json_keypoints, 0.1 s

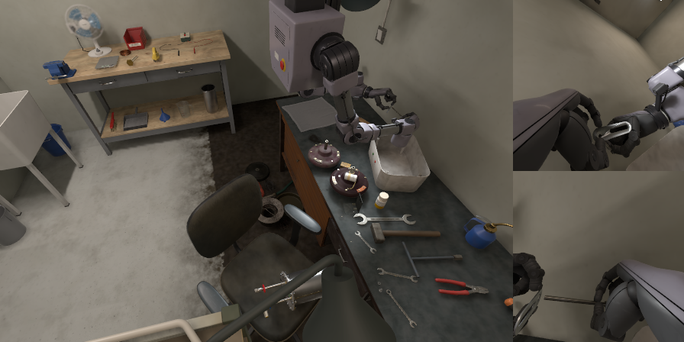R 600 -28 966, 26 87 -41, 92 -9 38, 0, tips 15 37 108, 21 51 110, 5 44 67, -12 42 60, -27 39 55. L 548 20 1017, 36 -76 -54, -43 38 -82, 9, tips 15 -27 110, 22 -58 110, 5 -45 63, -12 -43 56, -28 -40 51. Base. Camera -400 -952 1818, 13 67 -73, 97 -25 -6
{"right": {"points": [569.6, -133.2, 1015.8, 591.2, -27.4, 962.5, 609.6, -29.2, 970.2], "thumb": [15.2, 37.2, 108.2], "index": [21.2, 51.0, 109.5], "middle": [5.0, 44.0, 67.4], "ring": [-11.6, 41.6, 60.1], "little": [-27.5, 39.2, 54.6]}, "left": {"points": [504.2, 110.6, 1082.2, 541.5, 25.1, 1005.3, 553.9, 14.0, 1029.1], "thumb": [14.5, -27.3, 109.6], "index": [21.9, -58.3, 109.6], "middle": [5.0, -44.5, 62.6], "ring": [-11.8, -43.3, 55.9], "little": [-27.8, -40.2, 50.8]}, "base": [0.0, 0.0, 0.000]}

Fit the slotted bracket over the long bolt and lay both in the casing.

{"right": {"thumb": [16.2, 40.6, 105.9], "index": [21.2, 47.1, 107.3], "middle": [5.0, 43.9, 67.5], "ring": [-11.6, 41.6, 60.2], "little": [-27.5, 39.2, 54.7]}, "left": {"points": [505.6, 110.2, 1082.0, 544.7, 23.0, 1008.7, 553.3, 15.4, 1025.1], "thumb": [16.1, -36.1, 106.4], "index": [21.0, -50.6, 105.3], "middle": [5.0, -44.6, 62.6], "ring": [-11.7, -43.4, 55.9], "little": [-27.3, -39.5, 51.4]}, "base": [-0.1, -0.1, 0.000]}
